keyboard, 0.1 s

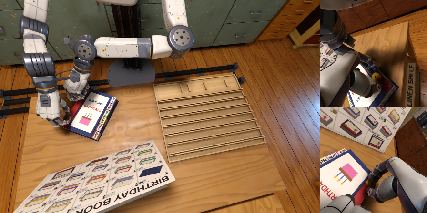R -333 590 196, 0 100 0, -5 0 -100, 17, tips 13 30 124, 24 62 125, 6 62 125, -10 43 56, -22 42 51. L -294 589 308, 0 100 -1, 65 0 76, 30, tips 15 -24 124, 24 -69 125, 7 -69 125, -10 -40 66, -21 -39 59. Base. Camera 656, 7 92 40, 100 -8 0

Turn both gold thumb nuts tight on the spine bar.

R> x15 thumb -3 -8 3 index 1 4 1 middle 0 3 1
